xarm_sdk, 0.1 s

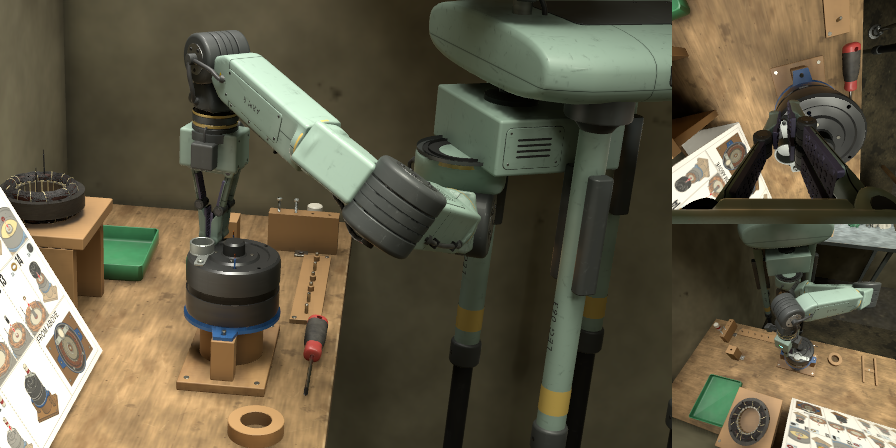R 576 -61 182, 1 0 -100, -80 60 -1, 8. Base. Camera 954 1372 768, -34 -87 -36, -94 34 6
arm.set_servo_cartesian([576.1, -61.5, 182.0, -179.7, 0.1, -127.2])
arm.set_gripper_position(56)
base.move(0.0, 0.0, 0.0)

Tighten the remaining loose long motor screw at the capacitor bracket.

arm.set_servo_cartesian([573.1, -59.4, 180.0, -180.1, 0.2, -149.7])
arm.set_gripper_position(47)
base.move(-0.1, 0.0, 0.0)
